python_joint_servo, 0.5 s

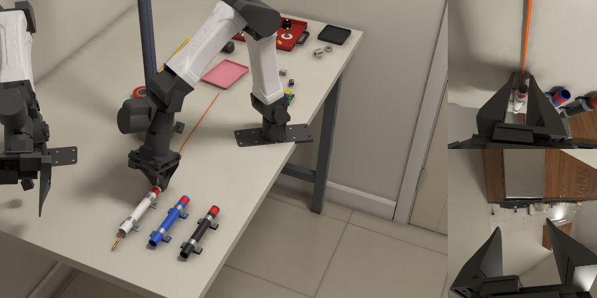R joints 3 -45 164 -10 91 -10, 355 -298 910, 95 2 -31, -8 98 -18, 75. L joints 66 11 118 32 100 26, 210 -6 814, 29 -22 -93, 61 79 0, 26. Camera 1327 -48 1836, -76 13 -64, 17 99 1
right.servo_j([0.048, -0.791, 2.858, -0.181, 1.596, -0.179])
right.gripper.move(0.075)
left.servo_j([1.146, 0.190, 2.055, 0.566, 1.746, 0.459])
left.gripper.move(0.026)

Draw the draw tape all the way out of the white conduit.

left.servo_j([1.146, 0.187, 2.061, 0.555, 1.753, 0.459])
left.gripper.move(0.000)
